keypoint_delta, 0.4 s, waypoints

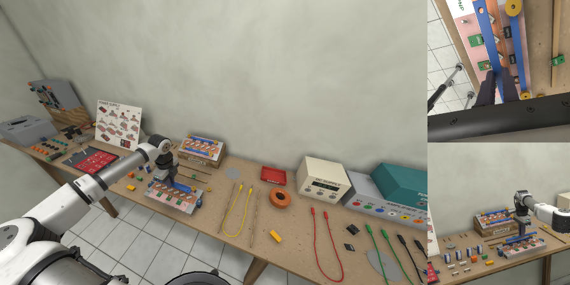R -197 535 416, 0 100 0, 38 0 93, 13. Base. Camera 632, 0 59 81, 100 0 0

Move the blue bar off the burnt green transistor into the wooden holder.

R530520580505500512495500488 B500500500
